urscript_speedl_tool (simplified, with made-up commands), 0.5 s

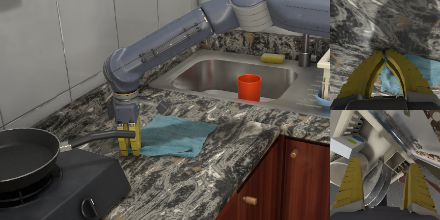R 685 441 1496, 0 100 0, 99 0 11, 110. L -126 656 1146, 0 100 0, 6 0 100, 1. Camera 1575, -2 43 90, 100 6 0

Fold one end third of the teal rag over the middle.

right: speedl(in_tool([0.000, 0.000, 0.000, 0.00, 0.00, 0.00]), a=5)
right: rq_move(0)
left: speedl(in_tool([-0.005, 0.017, -0.041, 0.22, 0.01, 0.12]), a=5)
left: rq_move(253)
